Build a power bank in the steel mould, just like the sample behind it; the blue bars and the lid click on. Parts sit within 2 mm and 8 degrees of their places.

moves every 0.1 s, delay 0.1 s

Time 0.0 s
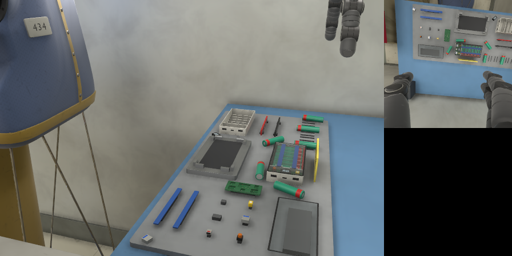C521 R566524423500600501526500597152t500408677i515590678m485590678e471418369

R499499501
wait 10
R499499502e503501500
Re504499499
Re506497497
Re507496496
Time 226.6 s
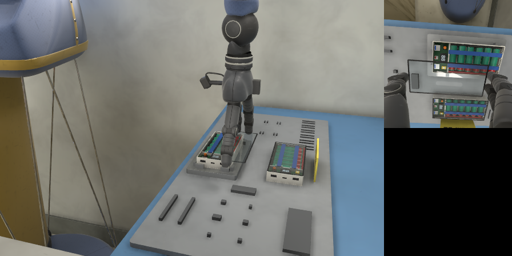C521 R524590460500600500530499596152t500400673i515597674m485596674e467467377

R491502525
R494505513
R497507506t500501500i500498501m500498501
R499505502
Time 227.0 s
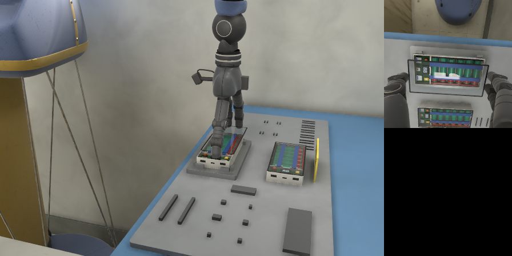C521 R520591471500600501530499596152t500400673i515597674m485596674e472469382

hold
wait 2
R499498501
hold
hold
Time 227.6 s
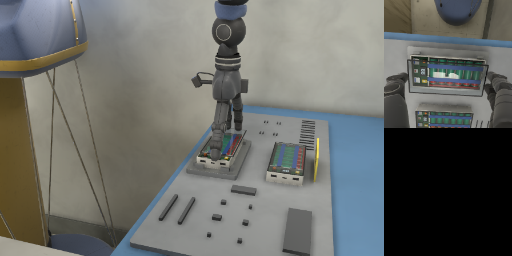C521 R519593471500600501529499596152t500400672i515596675m485596675e472470382

R497500502
R496502502
R495503503
R495502503
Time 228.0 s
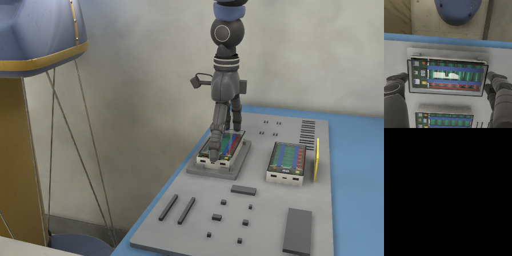C521 R519594471500600501529499596152t500400672i515596675m485596675e472470382

R496502502
R498503501
R499502501
R499501501i500499501m500499501
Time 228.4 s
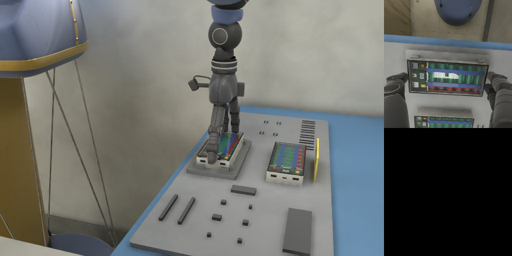C521 R518596472500600501529499596152t500400672i515596675m485596675e472472382

Rt500501500i500499500m500499500
Rt500499499i500501499m500501499
Rt500497498i500502498m500502498
Ri500503498m500503498
hold
Ri500502499m500503499
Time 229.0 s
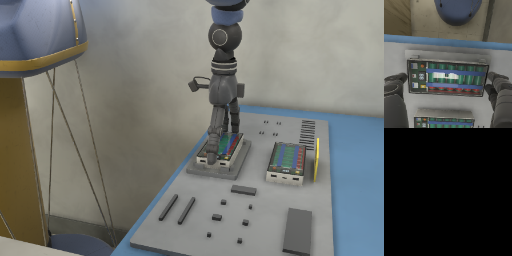C521 R517596472500600501529499596152t500398670i515598673m485598673e472472382

Ri500502499
Ri500502499m500502499
R499497501
R499496501
R499492501i500501500
R499490501t500504503i500498502m500497503
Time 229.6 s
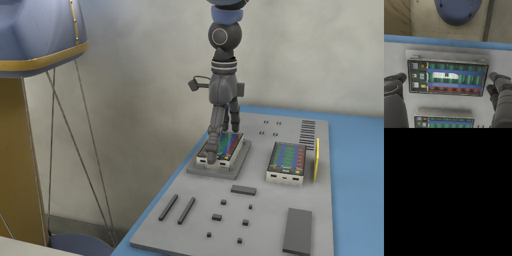C521 R517595472500600501529499596152t500397670i515601672m485601672e472472382

R499490500t500512507i500489507m500489507
R499492499i500488506m500488506e497494497
Rt500511504i500487504m500485504
R499497501t500508501i500488501m500487501
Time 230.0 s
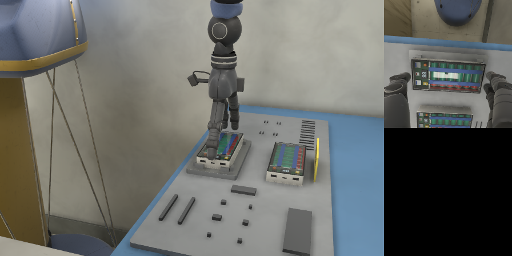C521 R517592471500600501529499596152t500406675i515593677m485593677e472469381

Ri500494500m500495500
Ri500496500m500497500
Rt500503500i500498500m500499500
Rt500503500
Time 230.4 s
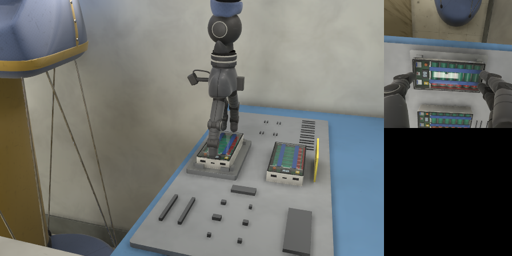C521 R517592471500600501529499596145t500414676i515582678m485582678e472469381

Rt500501501i500498501
Rt500501501m500498501
Rt500501500i500499500m500499500
Rt500502500i500499500
hold
R500501501i500501500m500501500
